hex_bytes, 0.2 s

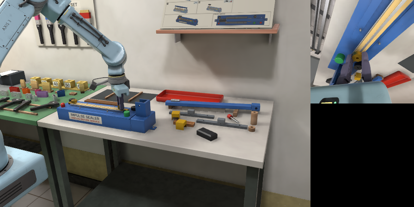R -158 374 1007, 0 100 0, -38 0 92, 21. Base. Camera 454, -2 35 94, 100 5 0

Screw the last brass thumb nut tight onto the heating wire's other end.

7C97F680080A7EFDA4CEC800800800
